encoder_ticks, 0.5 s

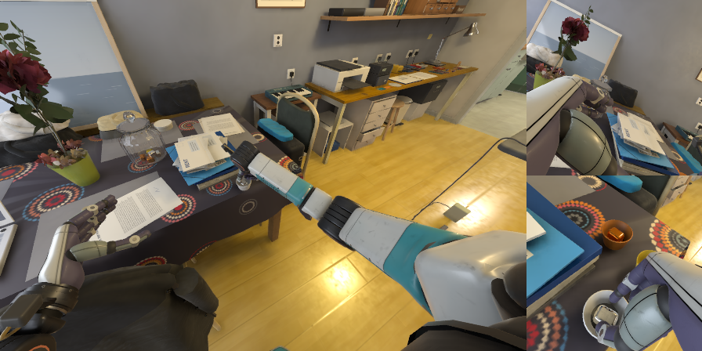R joints 40 19 -38 82 11 -85 100, 634 -152 51, 21 36 -91, 49 -84 -23, 11, tips 15 26 122, 15 69 123, 6 35 84, -9 31 76, -18 32 67. L joints -21 24 4 143 25 -29 67, 418 159 252, 57 -76 -30, -82 -50 -28, 93, tips 15 10 122, 21 -103 119, 4 -105 123, -13 -106 119, -28 -101 98. Torso joints 417. Camera 121 -31 569, 67 -27 -69, -38 -93 0
2503,2268,1620,2978,2168,1086,3184,11,15,26,122,15,69,123,6,35,84,-9,31,76,-18,32,67,1806,2326,2097,3670,2337,1712,2816,93,15,10,122,21,-103,119,4,-105,123,-13,-106,119,-28,-101,98,417

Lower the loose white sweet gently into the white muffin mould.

2417,2376,1673,3215,2207,1107,3168,12,15,26,122,15,69,123,6,36,86,-9,31,78,-18,32,70,1806,2326,2097,3670,2337,1712,2816,93,15,10,122,21,-103,119,4,-105,123,-13,-106,119,-28,-102,98,417
